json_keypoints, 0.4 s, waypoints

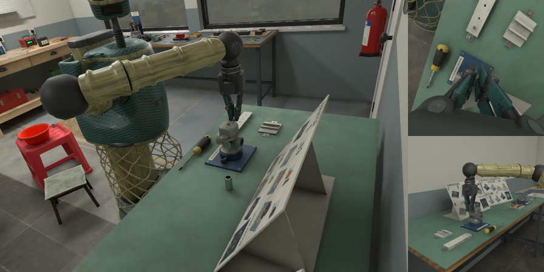R 693 -201 140, 0 1 -100, 99 17 0, 8. Camera 1047 -978 574, -46 73 -51, 88 46 -13
{"arm": {"points": [693.4, -201.4, 260.0, 679.8, -203.1, 140.0, 707.0, -198.3, 140.1]}}

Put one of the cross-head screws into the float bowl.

{"arm": {"points": [692.8, -202.2, 256.6, 680.4, -204.1, 136.6, 705.3, -199.6, 136.7]}}
